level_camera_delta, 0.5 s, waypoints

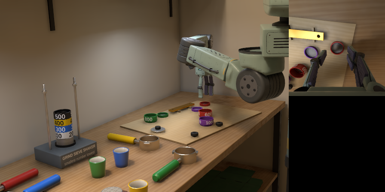R 268 442 1865, -1 100 -1, 64 1 77, 60. Base. Camera 509, -1 23 97, 100 5 0

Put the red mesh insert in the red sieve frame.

R499535501501500500500 B500500500
